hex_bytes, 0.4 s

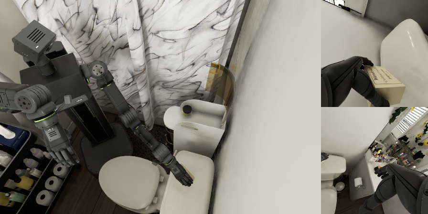R -329 598 249, 0 100 0, 46 0 -89, 81, tips 13 -10 103, 18 89 104, 3 90 105, -11 90 102, -24 88 86. L 68 1052 276, 48 87 14, -38 6 92, 81, tips 12 12 101, 18 -91 101, 3 -99 100, -11 -97 99, -24 -91 83. Camera 1894, -4 83 56, 100 5 0

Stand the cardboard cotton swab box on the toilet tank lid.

80080080080080080000080080080080080080080080080080080080080080080084A7CE827809800810021800800800800800800800800800800800800800800800
